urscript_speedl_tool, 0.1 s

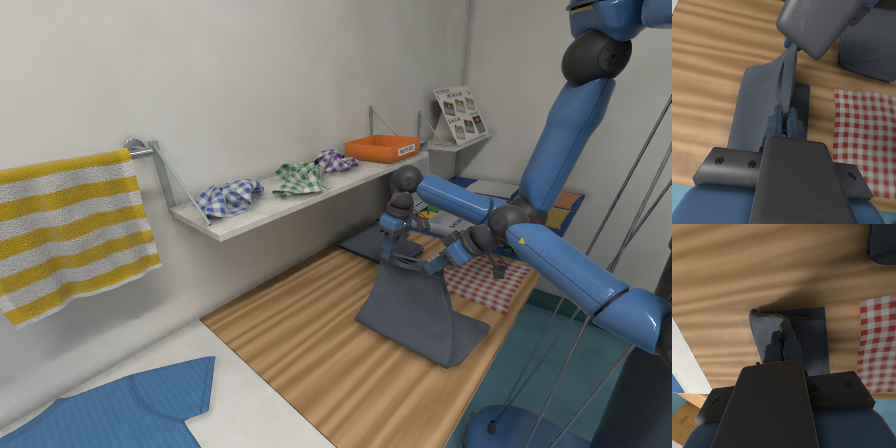R 117 456 786, -23 97 1, 66 15 73, 8. L 218 449 694, -53 72 44, 67 5 74, 9. Base. Camera 1408, -3 41 91, 100 6 0

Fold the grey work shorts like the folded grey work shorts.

speedl(in_tool([-0.004, -0.008, -0.001, 0.00, 0.00, 0.00]), a=5) # right
rq_move(235) # right
speedl(in_tool([-0.002, -0.008, -0.001, 0.00, 0.00, 0.00]), a=5) # left
rq_move(240) # left
set_base([-0.003, -0.003, 0.00])
